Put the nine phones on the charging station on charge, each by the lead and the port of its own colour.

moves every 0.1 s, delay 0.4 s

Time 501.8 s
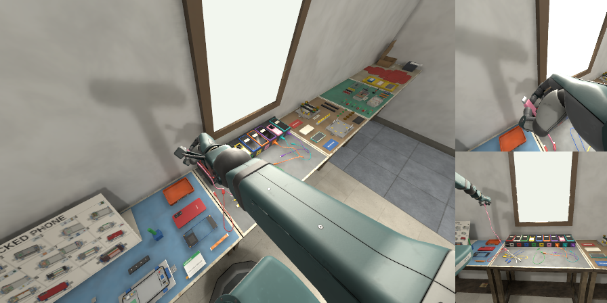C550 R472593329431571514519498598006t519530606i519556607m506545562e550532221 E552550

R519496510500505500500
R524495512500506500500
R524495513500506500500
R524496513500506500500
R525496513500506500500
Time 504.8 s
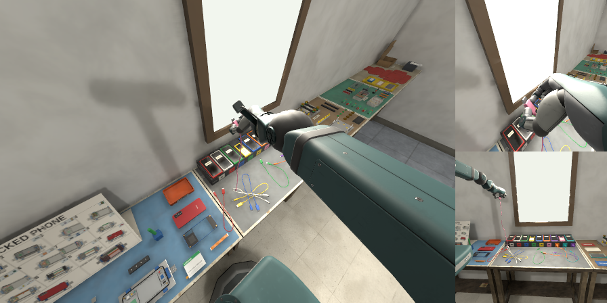C550 R509577346438571535547498588006t519530606i519556607m506545562e552531216 E552550

hold
hold
hold
hold
hold
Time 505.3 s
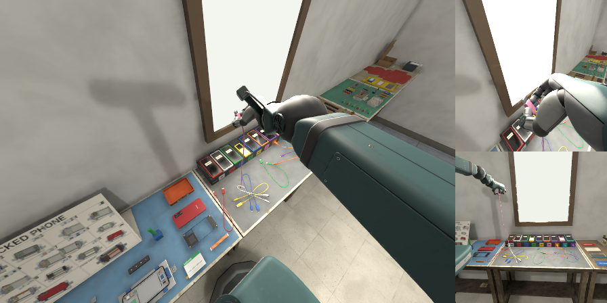C550 R510572345438571535548498588006t519530606i519556607m506545562e552531215 E552550

hold
R498507509499500500500
R495515519
R493520524
R494520524
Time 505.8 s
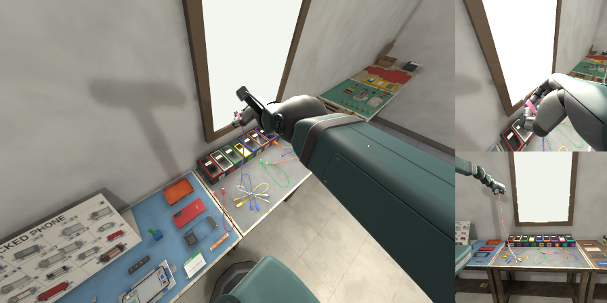C550 R510572345438571535548498588006t519530606i519556607m506545562e552532215 E552550

R495519522
R497519521
R498519520
R499519518500501500500
R500518515
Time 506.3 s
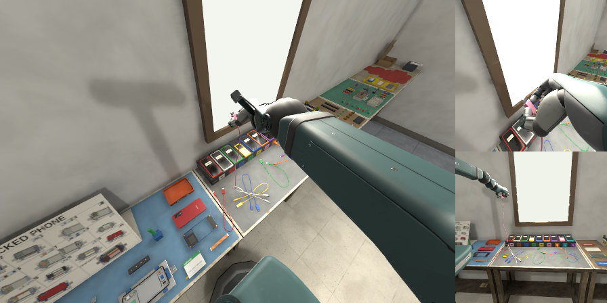C550 R507580355439571534548499588006t519530606i519556607m506545562e549532227 E552550

R501518514
R502518514501501500500
R502518514
R502518514500501500500
R503518514
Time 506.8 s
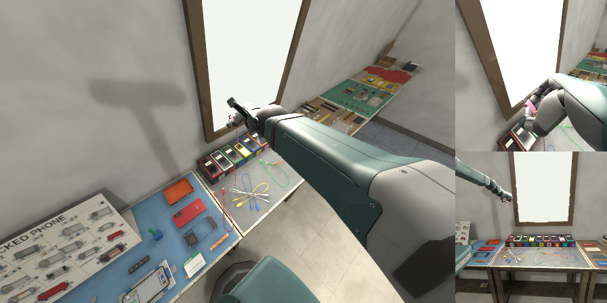C550 R506590365439571535548499588006t519530606i519556607m506545562e547534238 E552550

R503519514500501500500
R503517513
R502511508500501501500
hold
hold
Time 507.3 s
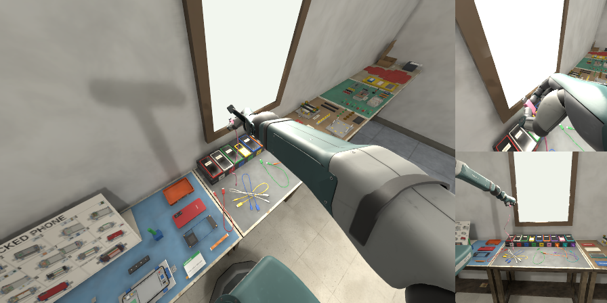C550 R507600372440571536550499587006t519530606i519556607m506545562e545537247 E552550

hold
hold
hold
hold
hold
